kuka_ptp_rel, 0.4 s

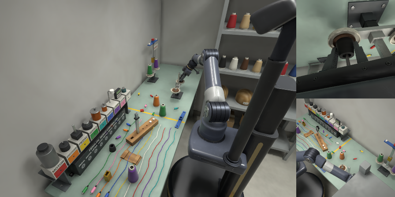R joints 69 61 47 32 72 -94, 385 -544 131, 48 14 -87, -26 96 0, 39. Torso joints 437. Base. Camera 125 785 830, 34 -75 -57, -92 -40 -2

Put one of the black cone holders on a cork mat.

PTP_REL {A1 -0.04, A2 -0.03, A3 0.07, A4 0.00, A5 -0.01, A6 0.06}
GRIP(52.7)
